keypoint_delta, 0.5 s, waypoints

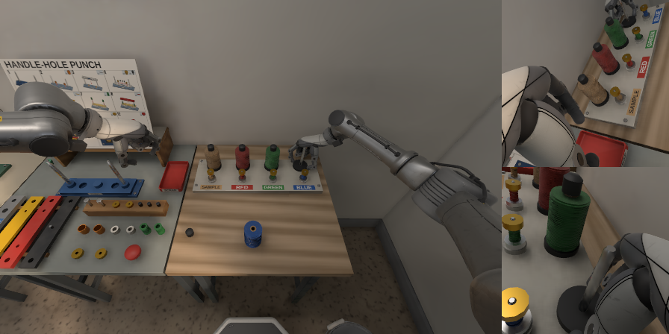R 197 620 569, -19 94 -27, -82 0 58, 36, tips 13 15 126, 16 84 127, 7 49 68, -11 47 60. L -301 427 413, 0 100 0, -71 0 -71, 24, tips 15 -23 122, 17 -79 124, 7 -47 80, -11 -43 71. Base. Head 0 48. Camera 650, 0 75 67, 100 0 0

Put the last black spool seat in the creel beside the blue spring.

R500490499505502498495502505t499496504i500505505m500499511r500498509 L500500499496500498503500504t500501500i500500500m500500500r500500500 B500499500
